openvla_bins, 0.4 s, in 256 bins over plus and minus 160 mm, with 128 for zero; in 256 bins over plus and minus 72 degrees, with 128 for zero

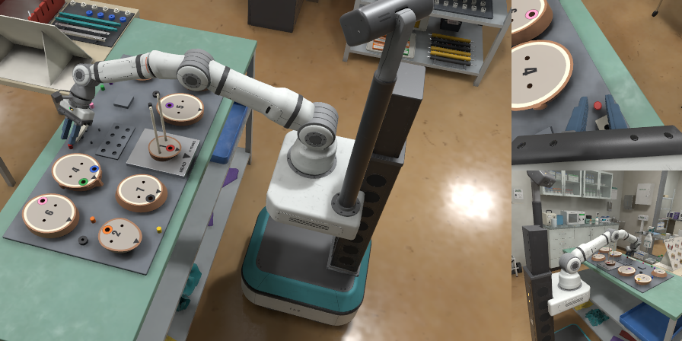R -614 -106 1619, -39 86 32, -80 -49 35, 26. Base. Camera 1293, 3 -61 -79

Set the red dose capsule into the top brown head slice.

128 136 139 128 128 128 60 128 128 128
